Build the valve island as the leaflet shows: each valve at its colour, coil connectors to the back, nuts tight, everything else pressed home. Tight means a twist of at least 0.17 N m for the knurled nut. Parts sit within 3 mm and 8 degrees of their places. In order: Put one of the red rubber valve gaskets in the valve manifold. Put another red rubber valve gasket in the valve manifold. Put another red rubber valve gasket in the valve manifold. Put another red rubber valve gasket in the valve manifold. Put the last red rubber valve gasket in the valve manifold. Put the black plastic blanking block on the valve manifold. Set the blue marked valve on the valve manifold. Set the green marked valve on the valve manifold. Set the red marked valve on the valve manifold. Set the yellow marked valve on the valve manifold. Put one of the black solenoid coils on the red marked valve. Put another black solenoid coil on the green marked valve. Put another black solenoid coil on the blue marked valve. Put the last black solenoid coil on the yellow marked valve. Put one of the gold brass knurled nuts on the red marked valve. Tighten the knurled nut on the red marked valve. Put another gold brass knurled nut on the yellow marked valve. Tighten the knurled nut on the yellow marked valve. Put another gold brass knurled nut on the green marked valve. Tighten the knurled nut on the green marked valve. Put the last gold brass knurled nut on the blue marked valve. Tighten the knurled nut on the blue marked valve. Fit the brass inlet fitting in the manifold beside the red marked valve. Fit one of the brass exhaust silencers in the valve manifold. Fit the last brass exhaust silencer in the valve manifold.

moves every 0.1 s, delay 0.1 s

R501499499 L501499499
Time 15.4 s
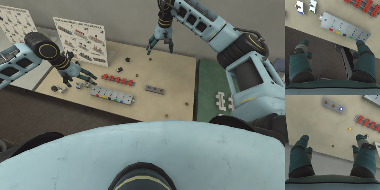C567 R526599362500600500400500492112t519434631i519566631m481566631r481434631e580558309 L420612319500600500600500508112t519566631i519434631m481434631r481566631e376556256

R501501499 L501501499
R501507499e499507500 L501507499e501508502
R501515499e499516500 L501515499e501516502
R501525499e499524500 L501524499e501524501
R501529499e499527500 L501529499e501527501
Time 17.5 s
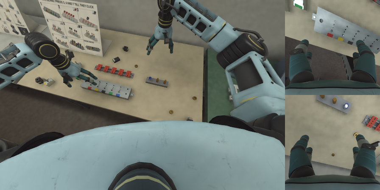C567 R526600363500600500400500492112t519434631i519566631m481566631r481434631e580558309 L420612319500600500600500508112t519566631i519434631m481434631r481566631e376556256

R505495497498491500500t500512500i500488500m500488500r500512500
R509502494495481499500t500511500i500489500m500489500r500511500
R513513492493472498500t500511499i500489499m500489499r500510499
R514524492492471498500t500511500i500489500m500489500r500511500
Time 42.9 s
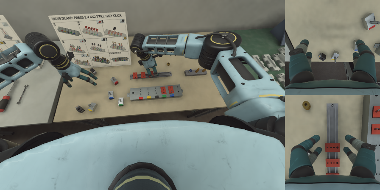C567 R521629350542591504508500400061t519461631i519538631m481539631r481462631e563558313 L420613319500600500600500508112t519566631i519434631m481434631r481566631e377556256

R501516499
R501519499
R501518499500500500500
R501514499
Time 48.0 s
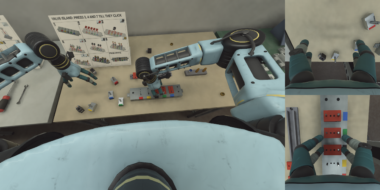C567 R526629315543590504508500400045t519470631i519530631m481531631r481469631e575555311 L420613319500600500600500508112t519566631i519434631m481434631r481566631e376556256

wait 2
Rr500510499
Rm500490499
hold
Rt500492500i500508500m500499499r500501499
Rm500501499r500499499
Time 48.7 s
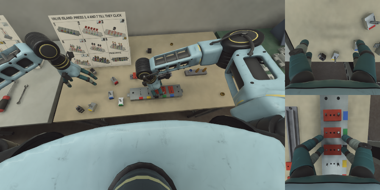C567 R526630315542590504508500400045t519469631i519530631m481531631r481469631e575556311 L420613319500600500600500508112t519566631i519434631m481434631r481566631e376556256

R501499499m500502499r500498499
Rm500503500r500498500
Rm500504500r500497500
Rm500505500r500495500
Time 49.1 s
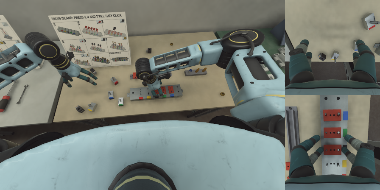C567 R526630315542590504508500400060t519462631i519538631m481533631r481467631e575556311 L420613319500600500600500508112t519566631i519434631m481434631r481566631e376556256

hold
Rm500503500
hold
hold
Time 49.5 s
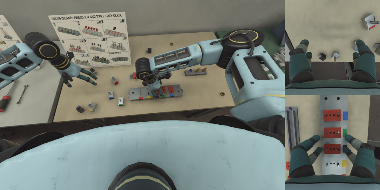C567 R526629315542590504508500400060t519462631i519538631m481538631r481463631e575556311 L420613319500600500600500508112t519566631i519434631m481434631r481566631e376556256

R503491499 L508500502501504500500t500489500i500511500m500511500r500489500
R508482500 L517501505503510500500t500488500i500512500m500512500r500488500
R526472504500500502500 L533503512506521500500t500489500i500511500m500511500r500489500
R546468508500500504500 L548505517509530500500t500489500i500511500m500511500r500489500
R566468511499500506500 L561506522511537499500t500489500i500511500m500511500r500489500
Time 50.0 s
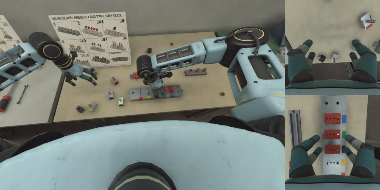C567 R528625315542591504508500400060t519462631i519538631m481538631r481462631e579553311 L424613321500600502600500500094t519555631i519445631m481445631r481555631e378557258

R577470513499500506500 L568506524512541497500t500489500i500511500m500511500r500489500
R582472513499500506500 L570507526512544495500t500491500i500511500m500511500r500489500
R583472513499500506500 L570507526511545494500t500497500i500506500m500506500r500494500e527512538
R582473513499500506500 L570507527511545492500t500487499i500520498m500520498r500480498
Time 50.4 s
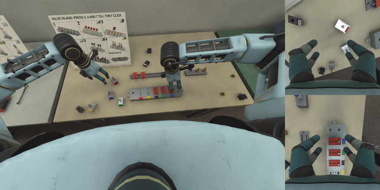C567 R549616319535593503508500400060t519462631i519538631m481538631r481462631e601547299 L443615328506599512591500459070t519542631i519456631m481456631r481544631e383562270

R582473514499500506500 L570507527510545491500t500497500i500504500m500504500r500496500
R582473514500500506500 L570508528509545490500t500486498i500520497m500520497r500480497
R580474513500500506500 L569508528508545489500t500504500i500494500m500494500r500506500
R572478511500500505500 L567510528507544488500t500505500r500507500
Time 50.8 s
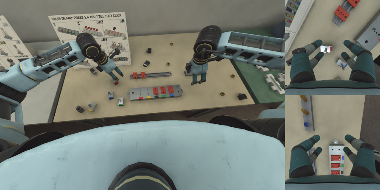C567 R574608324528596502509500400060t519462631i519538631m481538631r481462631e619546277 L465618337521597515561499421049t519534631i519468631m481468631r481532631e393566281

R561483509499500504500 L563513526506541488500
R544491506 L552519522505533489500
R529498504500500501500 L539523516503525492500
R515501502 L523523510502515495500
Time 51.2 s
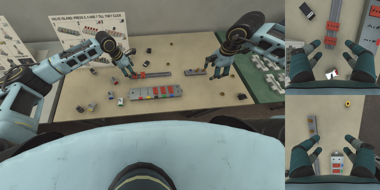C567 R594602327522598502509500400060t519462631i519538631m481538631r481462631e625547263 L485622345537593506520499402059t519538631i519463631m481463631r481537631e407571291

L511519504502508497500
L503512501e504503501
hold
R499499498500500500500
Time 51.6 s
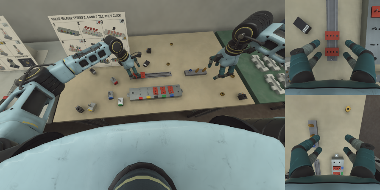C567 R598602328522598502509500400060t519462631i519538631m481538631r481462631e625547261 L492629347542591503507500400060t519538631i519462631m481462631r481538631e413574293

L499500499
hold
hold
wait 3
R498499500 L498499498
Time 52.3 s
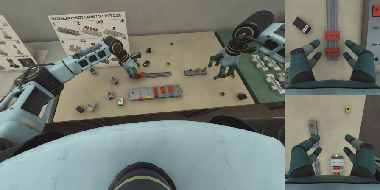C567 R598602327522598502509500400060t519462631i519538631m481538631r481462631e625547261 L492629347542591503507500400060t519538631i519462631m481462631r481538631e413573293

hold
hold
R498499499
hold
hold
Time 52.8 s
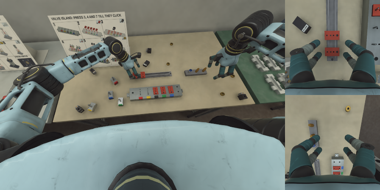C567 R598602328522598502509500400060t519462631i519538631m481538631r481462631e625547261 L491629347542591503507500400060t519538631i519462631m481462631r481538631e413573292

L501503499500499500500
L502508499
L502515499
L502519499500499500500
L500518499
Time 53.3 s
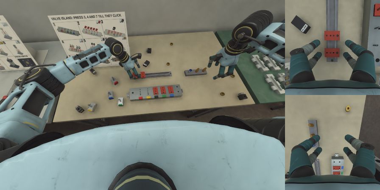C567 R598602328522598502509500400060t519462631i519538631m481538631r481462631e625547261 L492632347542591503507500400060t519538631i519462631m481462631r481538631e414575292

L499513499
L499508499
hold
hold
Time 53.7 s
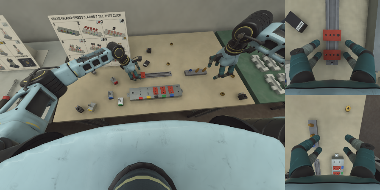C567 R598602328522598502509500400060t519462631i519538631m481538631r481462631e625547261 L492636347542591503508500400060t519538631i519462631m481462631r481538631e415576292

hold
hold
Lt500495500i500505500m500505500r500495500
hold
Lt500495500i500505500m500505500r500495500
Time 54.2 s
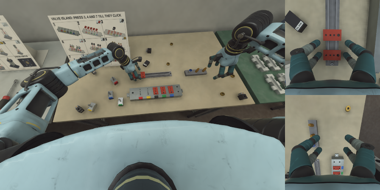C567 R598602328522598502509500400060t519462631i519538631m481538631r481462631e625547261 L492636347542591503508500400054t519535631i519465631m481465631r481535631e415576292

Lt500495500i500505500m500505500r500495500
Lt500497500i500504500m500504500r500496500
Lt500494499i500510499m500510499r500490499
Lt500499500i500502500m500503500r500497500
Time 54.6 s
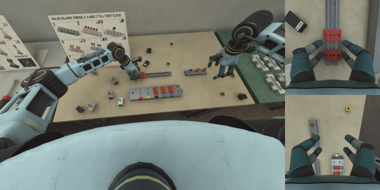C567 R598602328522598502509500400060t519462631i519538631m481538631r481462631e625547261 L492636347542591503508500400046t519531631i519469631m481468631r481532631e415576292

Lt500496499i500506499m500507499r500493499
Lt500501501i500497501m500501500r500498500
Lm500502500
hold
Lt500501500i500498500
Lm500503500r500497500
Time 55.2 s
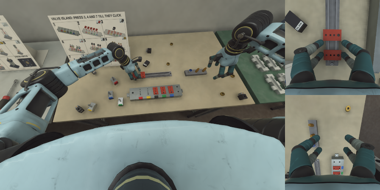C567 R598602328522598502509500400060t519462631i519538631m481538631r481462631e625547261 L492636347542591503508500400044t519530631i519470631m481468631r481532631e415576292

hold
Lm500504500r500496500
L499496498m500504499r500496499
L500489496
L503481487m500504499r500495499
L507474472m500505499
L511471455
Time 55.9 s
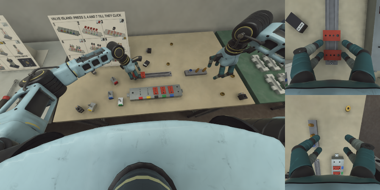C567 R598602328522598502509500400060t519462631i519538631m481538631r481462631e625547261 L493634346542591504508500400044t519530631i519470631m481468631r481531631e414576292

L515471442r500495499e480492492
L517473436
L518477434m500506499r500494499
L516487440
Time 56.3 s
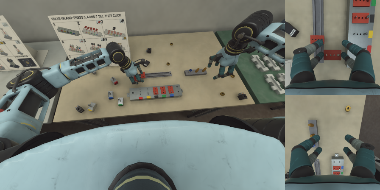C567 R598602328522598502509500400060t519462631i519538631m481538631r481462631e625547261 L497624329542591505509501400044t519530631i519470631m481469631r481531631e407573289

L513499451
L509509465r500494499
L504513480
L502511490m500507499r500493499
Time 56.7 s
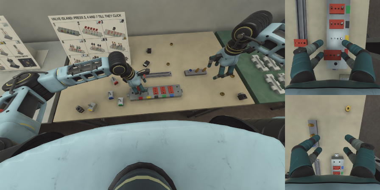C567 R598602328522598502509500400060t519462631i519538631m481538631r481462631e625547261 L501623315542591504509501400044t519530631i519470631m481469631r481531631e406575288

L500507496
hold
hold
L499500499r500492499
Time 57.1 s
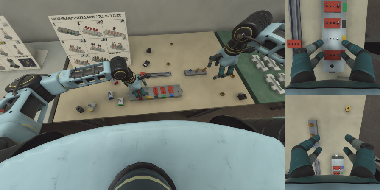C567 R598602328522598502509500400060t519462631i519538631m481538631r481462631e625547261 L502626313542591504508500400044t519530631i519470631m481469631r481531631e406576287

Lm500508499
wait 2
L499500499r500492499
L499502500
L499504500
L499505500m500509499r500491499
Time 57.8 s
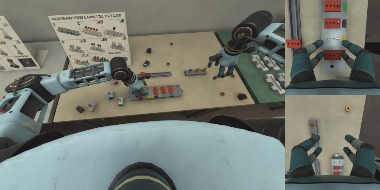C567 R598602328522598502509500400060t519462631i519538631m481538631r481462631e625547261 L502626313542591504508500400044t519530631i519470631m481469631r481531631e406576287

L499506499
L499506499
L499505499
L499504499
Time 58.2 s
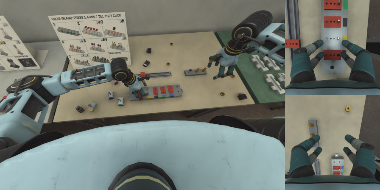C567 R598602328522598502509500400060t519462631i519538631m481538631r481462631e625547261 L501629313542591503508500400044t519530631i519470631m481469631r481531631e406577287

L499503499m500510499
hold
Lr500490498
Lm500510498
